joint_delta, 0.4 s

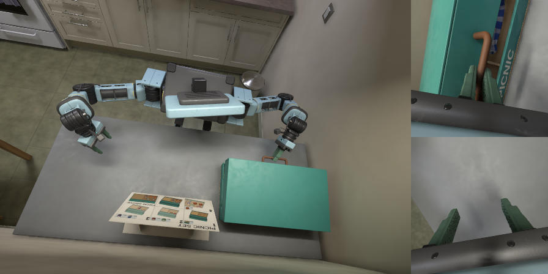R joints 137 71 -64 101 -68 113 -41, 460 -388 184, 3 24 -97, 99 -16 -1, 72. L joints 147 123 -76 132 -67 69 -84, 361 465 164, 73 -30 -62, -66 -4 -75, 12. Torso joints 223. Base. Camera 780 23 1111, -44 6 -90, -14 98 13

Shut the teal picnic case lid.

R493503497503497493497500 L515507476507487503495496 T505 B500500500
